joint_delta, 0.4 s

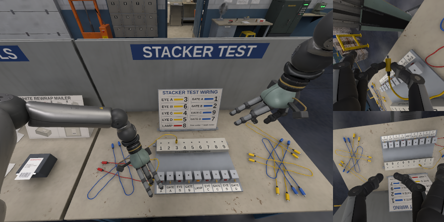R joints -18 135 24 119 -65 35 54, 443 -346 436, 0 0 -100, 0 100 0, 23, tips 0 -21 145, 23 103 129, 0 19 146, -23 103 129. L joints 87 37 -116 110 -52 30 15, 320 71 182, -56 -39 -73, 63 38 -68, 9, tips 0 14 145, 23 -78 145, 0 -13 147, -23 -78 145. Torso joints 923. Base. Head 0 45. Camera 136 -1 792, 70 0 -71, 0 -100 0

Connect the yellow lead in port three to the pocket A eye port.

R501500500500500501500501t500500499i500500500m500500500r500500500 L497501468471566513318491t500492497i500500500m500512496r500500500 B500500500
